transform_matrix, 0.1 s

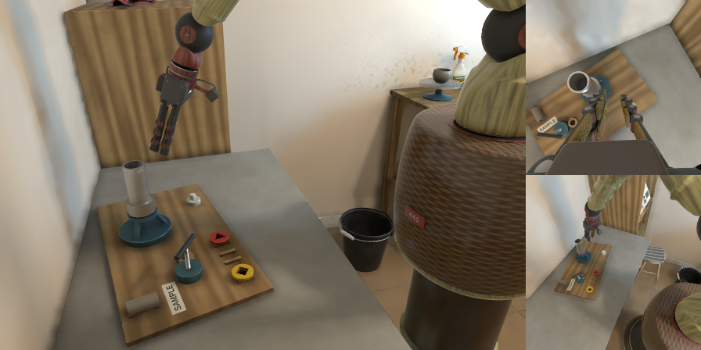R 682 -366 1081, 34 -18 -92, -46 -89 0, 29. Base. Camera 751 545 1441, -30 -84 -46, -94 35 -2
matrix: 0.821 -0.461 0.337 0.682 -0.426 -0.888 -0.177 -0.366 0.380 0.002 -0.925 1.081; gripper: 0.029
base: 0.000 0.000 0.000

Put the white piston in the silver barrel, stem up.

matrix: 0.799 -0.499 0.334 0.649 -0.463 -0.866 -0.185 -0.387 0.382 -0.007 -0.924 1.043
